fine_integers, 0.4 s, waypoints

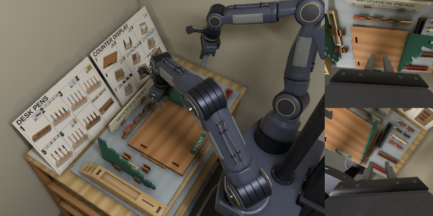R 452 -224 1103, 10 8 -99, 56 -83 -1, 36. L 505 15 1030, 0 0 -100, -1 -100 0, 25. Base. Camera 67 712 2058, 32 -52 -79, -84 -54 1
45180,-22399,110285,-29575,-9077,-1855,3558,50526,1549,103030,31391,-162,36,2472,0,0,0

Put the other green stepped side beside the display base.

55646,-12898,106865,-26072,-15112,-3091,2458,52696,17411,102351,31382,-92,23,2972,2,-5,-2
